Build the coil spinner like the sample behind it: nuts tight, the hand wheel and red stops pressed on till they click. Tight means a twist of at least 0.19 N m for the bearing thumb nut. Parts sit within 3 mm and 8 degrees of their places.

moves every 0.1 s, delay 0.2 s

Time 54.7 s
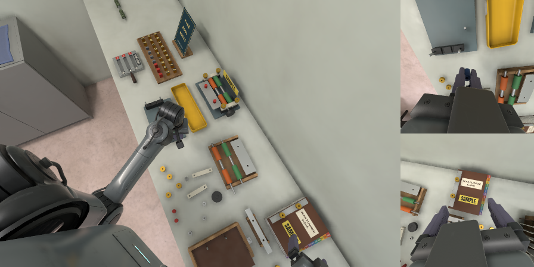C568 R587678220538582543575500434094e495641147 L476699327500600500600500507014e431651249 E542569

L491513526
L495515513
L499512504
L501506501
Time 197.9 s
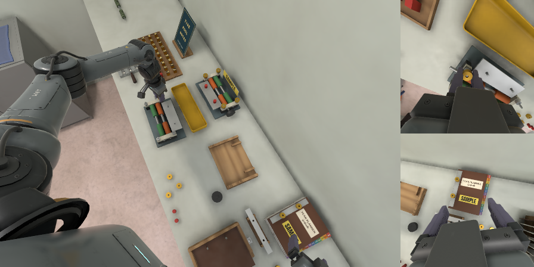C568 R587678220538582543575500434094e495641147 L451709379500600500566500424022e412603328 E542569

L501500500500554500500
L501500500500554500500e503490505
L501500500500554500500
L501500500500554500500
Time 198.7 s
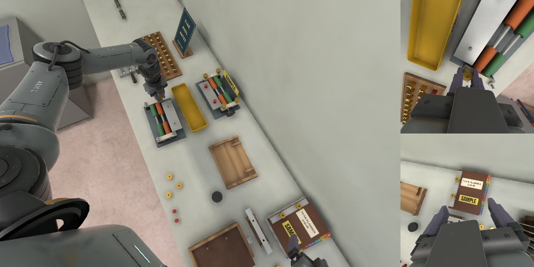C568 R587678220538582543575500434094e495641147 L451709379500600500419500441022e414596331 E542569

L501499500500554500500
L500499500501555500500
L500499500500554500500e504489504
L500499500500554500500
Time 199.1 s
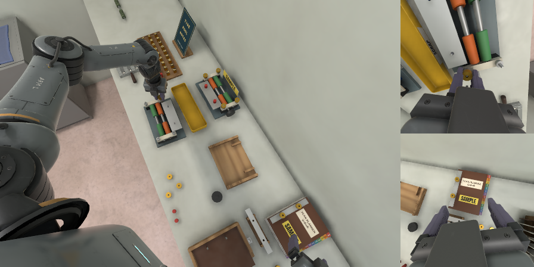C568 R587678220538582543575500434094e495641147 L451709379500600500402500520022e416593333 E542569

L500499500500554500500
L500499500500554500500
L500499500500554500500
L500499500500554500500
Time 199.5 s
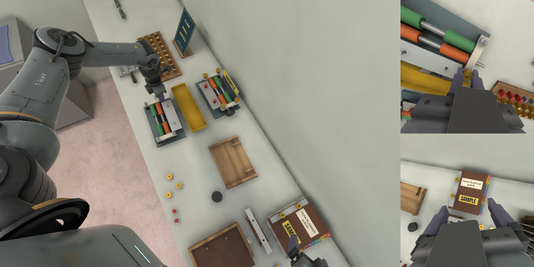C568 R587678220538582543575500434094e495641147 L451709379500600500448500586022e418590335 E542569

L500499500500554500500
L500499500500550500500
L500499500500531500500
hold
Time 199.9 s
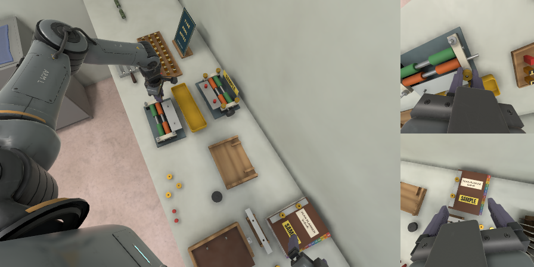C568 R587678220538582543575500434094e495641147 L451709379500600500527500596022e420586336 E542569

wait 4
L500498500
hold
hold
L500498500500499500510
L500498500500498500500
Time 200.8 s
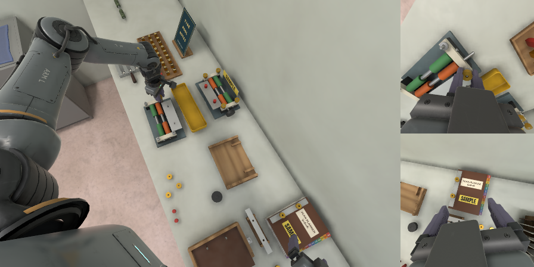C568 R587678220538582543575500434094e495641147 L451709379500600500544500590022e421585336 E542569

L500498500500493500500
L500498500500485500500
L500499500500469500500
L499501500500454500500
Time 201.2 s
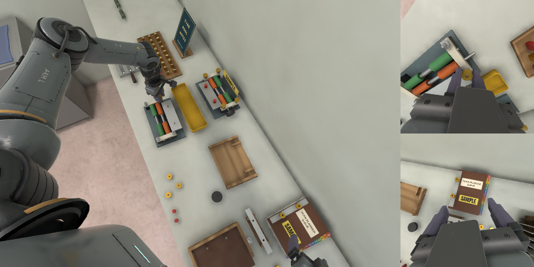C568 R587678220538582543575500434094e495641147 L451709379500600500536500593032e421585336 E542569

L499500500500448500500e496504498
L499500500500446500500
L500500500500446500500
L499501499500446500500
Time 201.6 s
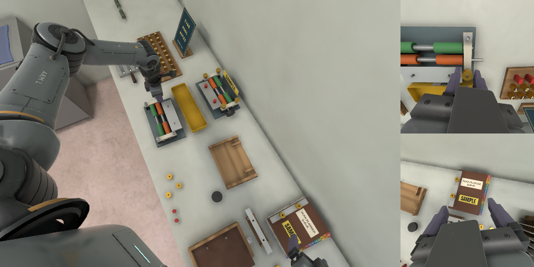C568 R587678220538582543575500434094e495641147 L451709379500600500469500595032e419587335 E542569

L500500500500446500500
L500500500500446500500
L500500500500446500500
L500500500500446500500
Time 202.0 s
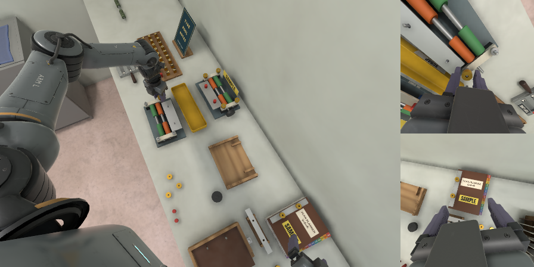C568 R587678220538582543575500434094e495641147 L451709379500600500409500541032e416591334 E542569

L500500500500446500500
L500500500500446500500
L500500500500446500500
L500500500500446500500
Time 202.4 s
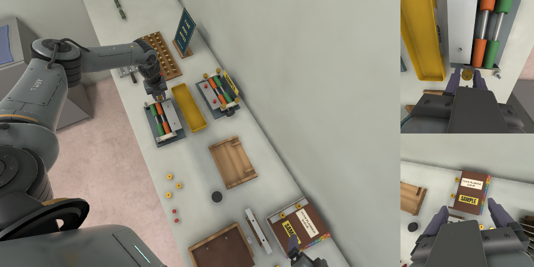C568 R587678220538582543575500434094e495641147 L451709379500600500408500461032e414595332 E542569

L501500500500446500500
L500500500499446500500e500505498
L500500500500446500500
L501499501500446500500
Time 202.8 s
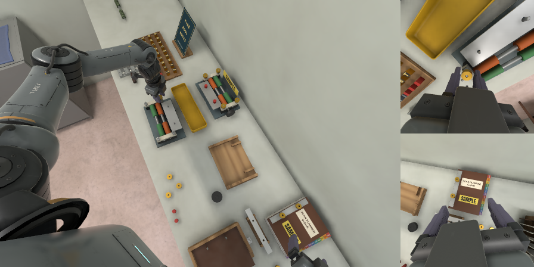C568 R587678220538582543575500434094e495641147 L451709379500600500466500406032e413598330 E542569

L500500500500446500500
L500501500500446500500
L500501499500446500500
L500500500500446500500
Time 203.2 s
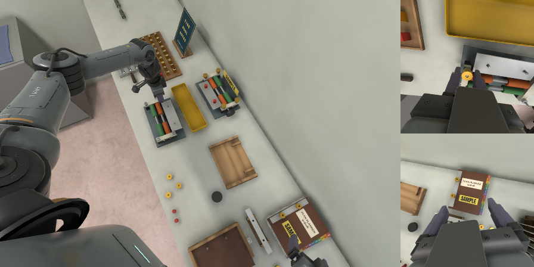C568 R587678220538582543575500434094e495641147 L451709379500600500547500412032e413601329 E542569

L500500500500446500500e500505497
L500500500500446500500
L500500500500446500500
L500500499500450500500
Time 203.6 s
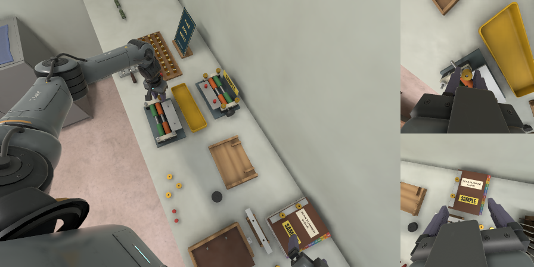C568 R587678220538582543575500434094e495641147 L451709379500600500597500474032e412604327 E542569

L501500500500469499500
hold
L500500501500499500500
L499500500
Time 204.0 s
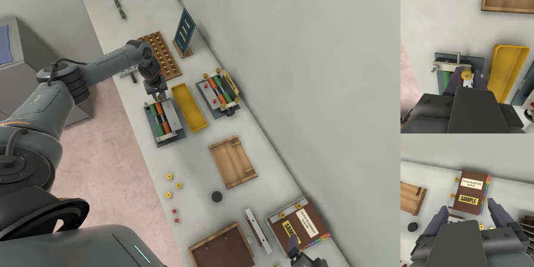C568 R587678220538582543575500434094e495641147 L451709379500600500595500532032e412607326 E542569

hold
hold
hold
L500501500
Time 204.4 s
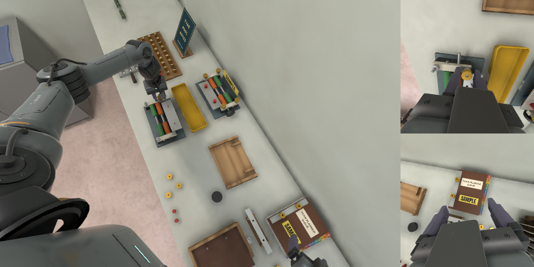C568 R587678220538582543575500434094e495641147 L451709379500600500595500532032e412607326 E542569

hold
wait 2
L500500500500501500468
L500500500500502500500
L500499500500507500500
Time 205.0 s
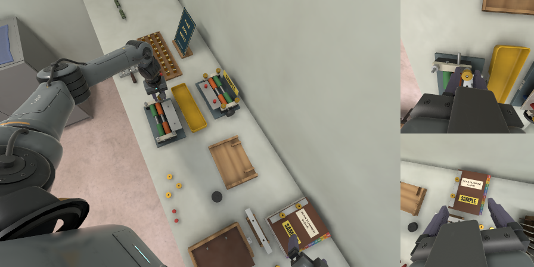C568 R587678220538582543575500434094e495641147 L451709379500600500595500532032e412607326 E542569

L500499500500515500500
L500500500500530500500
L500500500500546500500
L500500500500553500500
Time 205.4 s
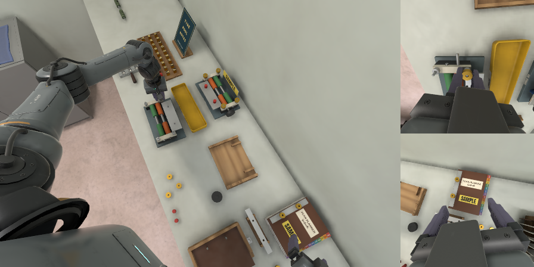C568 R587678220538582543575500434094e495641147 L451709379500600500599500514023e412607326 E542569

L500500500500554500500e501490506
L500500500500554500500
L500500500500554500500
L500500500500554500500
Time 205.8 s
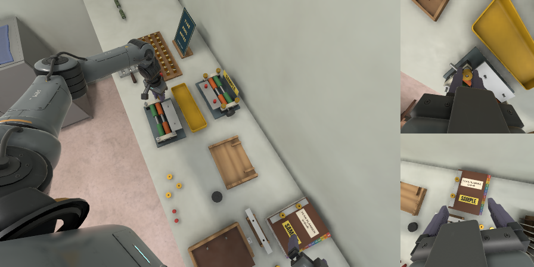C568 R587678220538582543575500434094e495641147 L451709379500600500579500439023e412603328 E542569

L500500500500554500500
L500500500500555500500
L500500500500554500500
L500500500500554500500
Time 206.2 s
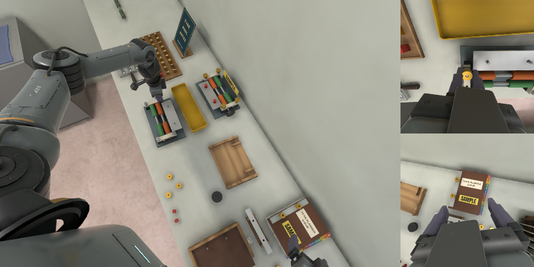C568 R587678220538582543575500434094e495641147 L451709379500600500509500400023e413600329 E542569

L500500500500554500500e503491504
L500500499500554500500
L500500499500554500500
L500500499500554500500
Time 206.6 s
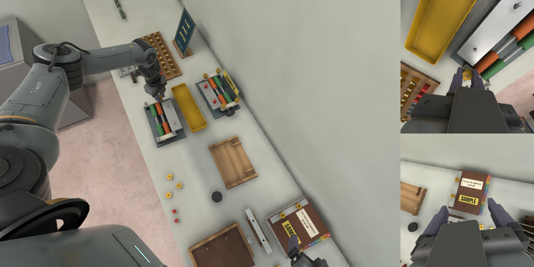C568 R587678220538582543575500434094e495641147 L451709379500600500433500426023e414597331 E542569

L500500499500554500500
L500500499500554500500
L500500499500555500500
L500500499500555500500e504489504
